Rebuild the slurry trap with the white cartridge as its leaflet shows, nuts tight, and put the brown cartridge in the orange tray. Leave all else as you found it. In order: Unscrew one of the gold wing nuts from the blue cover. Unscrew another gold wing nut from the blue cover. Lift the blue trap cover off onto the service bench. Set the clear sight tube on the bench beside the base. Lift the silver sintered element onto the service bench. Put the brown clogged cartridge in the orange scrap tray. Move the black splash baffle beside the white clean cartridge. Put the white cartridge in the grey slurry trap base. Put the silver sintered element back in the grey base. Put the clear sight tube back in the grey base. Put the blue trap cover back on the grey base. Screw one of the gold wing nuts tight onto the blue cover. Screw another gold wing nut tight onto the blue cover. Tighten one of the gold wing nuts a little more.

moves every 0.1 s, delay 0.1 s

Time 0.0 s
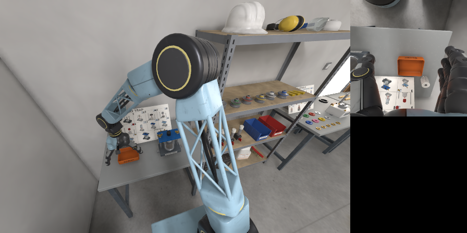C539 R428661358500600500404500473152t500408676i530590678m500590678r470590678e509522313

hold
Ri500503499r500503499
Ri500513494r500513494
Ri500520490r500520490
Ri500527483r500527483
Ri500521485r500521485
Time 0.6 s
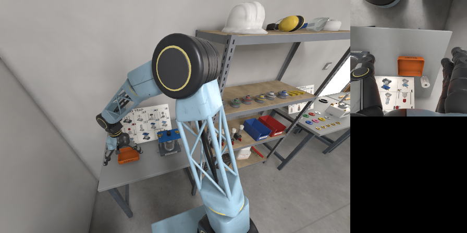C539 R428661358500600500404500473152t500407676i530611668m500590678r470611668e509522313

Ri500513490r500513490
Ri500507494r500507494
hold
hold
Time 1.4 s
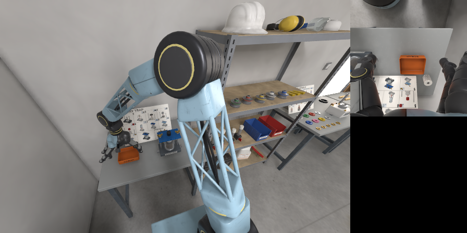C538 R431657360500600500402500481144t500415676i530622660m500582679r470622660e511521312

R519487522500519500500t500509499m500490499
R519489522500519500500t500508500m500490500
R520491522500519500500t500507500m500490500
R519492521500519499500t500506500m500490500
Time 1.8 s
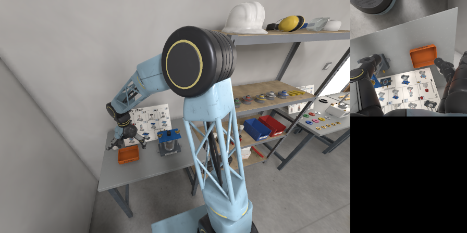C539 R439652369499600500401499510121t500425676i530622660m500569678r470622660e515519310

R519493521500519499500t500507500m500489500
R519493522500519500500t500507500m500489500
R520493522500519500500t500508499m500489500
R520494521500520500500t500509499m500489500
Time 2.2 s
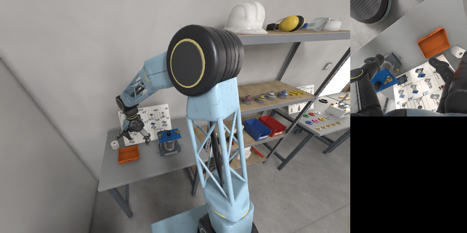C539 R447649379500600500408500539099t500433676i530622660m500556678r470622660e517519310

R519496521500520500500t500509500m500489500
R520496522500519500500t500509500m500489500
R520497522500519500500t500509500m500489500
R519497521500519499500t500509500m500495500
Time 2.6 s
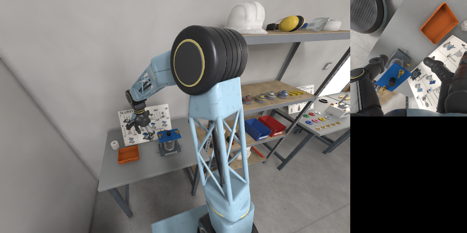C539 R456647388499600500424500565076t500443676i530622660m500542678r470622660e519519311

R519497521500519499500t500509500m500495500
R519498521500519500500t500510500
R520499522501519500500t500511500
R519500522501519500500t500503500m500494499
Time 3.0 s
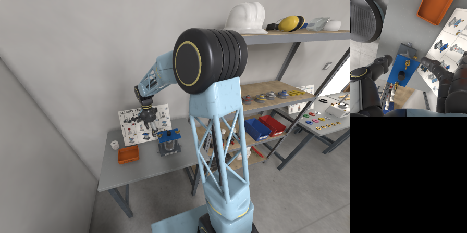C539 R464646397500600500446500584060t500454676i530622660m500538678r470622660e519520313

R519502521500519500500t500511498i500499500m500481495r500499500
R520505521500519500500t500502500i500503497m500501500r500503497
R516507518500516500500t500503500m500503501
R511509513500511500500i500503497m500510503r500503497
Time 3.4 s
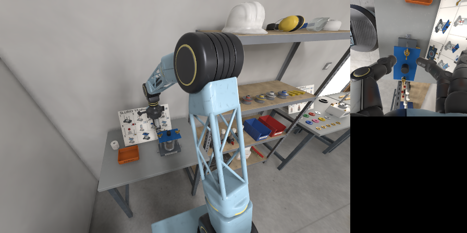C539 R472648406500600499471500596050t500459675i530620661m500533677r470620661e519521318

R506508507501506500500i500503497m500505501r500503497
hold
Ri500507494r500507494
R500500499
